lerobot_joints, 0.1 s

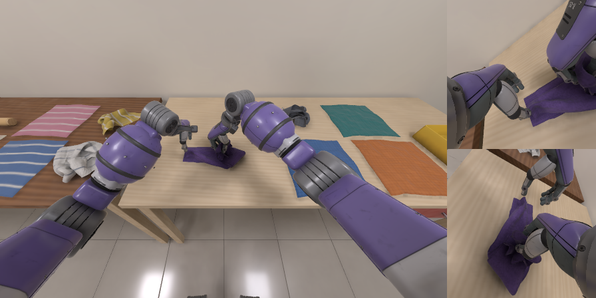R joints 83 8 -48 66 54 -84 -30, 573 3 838, -9 -25 -96, 33 91 -27, 0, tips 19 44 122, 22 60 125, 4 57 124, -12 54 122. L joints 64 26 -34 100 21 -84 35, 589 147 865, 1 0 -100, -100 0 -1, 50, tips 14 -14 124, 21 -79 125, 4 -79 126, -13 -80 121. Torso joints 412. Base. Head 0 48. Camera 172 0 1290, 67 0 -74, 0 -100 0
{"right_j1.pos": 83.1, "right_j2.pos": 7.9, "right_j3.pos": -48.4, "right_j4.pos": 66.0, "right_j5.pos": 53.8, "right_j6.pos": -83.9, "right_j7.pos": -30.0, "right_grip.pos": 0, "right_thumb_x.pos": 18.7, "right_thumb_y.pos": 43.8, "right_thumb_z.pos": 121.7, "right_index_x.pos": 21.5, "right_index_y.pos": 59.6, "right_index_z.pos": 125.3, "right_middle_x.pos": 4.1, "right_middle_y.pos": 57.2, "right_middle_z.pos": 124.0, "right_ring_x.pos": -12.3, "right_ring_y.pos": 53.8, "right_ring_z.pos": 121.9, "left_j1.pos": 64.5, "left_j2.pos": 26.1, "left_j3.pos": -33.9, "left_j4.pos": 99.8, "left_j5.pos": 21.2, "left_j6.pos": -84.5, "left_j7.pos": 34.8, "left_grip.pos": 52, "left_thumb_x.pos": 14.4, "left_thumb_y.pos": -14.2, "left_thumb_z.pos": 124.1, "left_index_x.pos": 21.0, "left_index_y.pos": -79.1, "left_index_z.pos": 125.2, "left_middle_x.pos": 3.8, "left_middle_y.pos": -79.2, "left_middle_z.pos": 125.6, "left_ring_x.pos": -12.9, "left_ring_y.pos": -79.9, "left_ring_z.pos": 121.4, "t1.pos": 411.6, "forward.pos": 0.0, "left.pos": 0.0, "turn_left.pos": 0.0, "pan.pos": 0.1, "tilt.pos": 48.0}

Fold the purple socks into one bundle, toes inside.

{"right_j1.pos": 82.2, "right_j2.pos": 8.2, "right_j3.pos": -48.5, "right_j4.pos": 66.3, "right_j5.pos": 53.5, "right_j6.pos": -83.3, "right_j7.pos": -30.2, "right_grip.pos": 0, "right_thumb_x.pos": 19.4, "right_thumb_y.pos": 66.9, "right_thumb_z.pos": 109.6, "right_index_x.pos": 19.9, "right_index_y.pos": 41.2, "right_index_z.pos": 117.9, "right_middle_x.pos": 4.7, "right_middle_y.pos": 51.0, "right_middle_z.pos": 121.4, "right_ring_x.pos": -12.3, "right_ring_y.pos": 53.7, "right_ring_z.pos": 121.9, "left_j1.pos": 64.4, "left_j2.pos": 26.1, "left_j3.pos": -33.9, "left_j4.pos": 99.8, "left_j5.pos": 21.2, "left_j6.pos": -84.4, "left_j7.pos": 34.8, "left_grip.pos": 52, "left_thumb_x.pos": 14.6, "left_thumb_y.pos": -13.9, "left_thumb_z.pos": 124.1, "left_index_x.pos": 20.9, "left_index_y.pos": -78.8, "left_index_z.pos": 125.2, "left_middle_x.pos": 3.8, "left_middle_y.pos": -79.8, "left_middle_z.pos": 125.5, "left_ring_x.pos": -12.9, "left_ring_y.pos": -80.1, "left_ring_z.pos": 121.4, "t1.pos": 411.6, "forward.pos": 0.1, "left.pos": 0.0, "turn_left.pos": 0.0, "pan.pos": 0.1, "tilt.pos": 48.0}
